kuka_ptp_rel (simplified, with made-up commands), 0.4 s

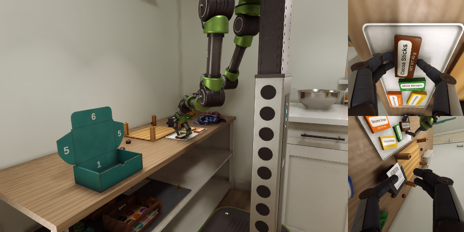R joints 37 24 76 16 -107 -110, 533 -396 194, 18 82 -54, 14 52 84, 32, tips 0 -25 146, 12 24 147, -12 24 146. L joints -41 1 85 -25 -53 -130, 438 -56 21, -1 -10 -100, 100 -4 -1, 48, tips 0 31 145, 12 -36 146, -12 -32 147. Torso joints 701. Base. Camera -311 1115 407, 56 -81 -18, -82 -56 -3

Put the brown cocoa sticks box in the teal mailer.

R: GRIP(32.0)
L: GRIP(30.8)
L: SET_thumb({thumb_x 0.0, thumb_y -3.5, thumb_z 0.1})
L: SET_index({index_x 0.0, index_y -1.1, index_z 0.4})
L: SET_middle({middle_x 0.0, middle_y 2.0, middle_z 0.1})
